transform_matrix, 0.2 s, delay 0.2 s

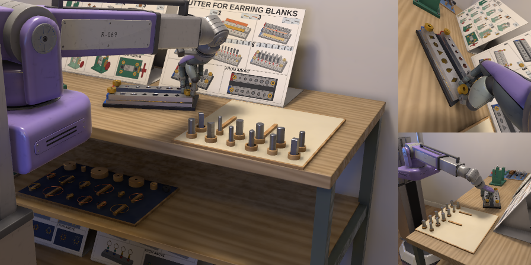R 707 -27 54, 1 2 -100, 60 80 2, 17, tips 8 30 121, 25 61 123, 6 64 122, -8 30 73, -17 31 64. Base. Camera -864 -854 626, 83 42 -37, 45 -89 1
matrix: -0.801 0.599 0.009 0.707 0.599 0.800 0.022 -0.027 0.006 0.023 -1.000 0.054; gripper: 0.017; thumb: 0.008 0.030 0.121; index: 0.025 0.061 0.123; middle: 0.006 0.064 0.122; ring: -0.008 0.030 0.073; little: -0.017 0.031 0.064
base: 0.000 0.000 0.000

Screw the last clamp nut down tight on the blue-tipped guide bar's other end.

matrix: -0.063 0.998 0.029 0.707 0.998 0.063 0.003 -0.027 0.001 0.029 -1.000 0.054; gripper: 0.001; thumb: 0.023 0.059 0.109; index: 0.021 0.046 0.118; middle: 0.005 0.050 0.116; ring: -0.008 0.028 0.066; little: -0.016 0.031 0.058
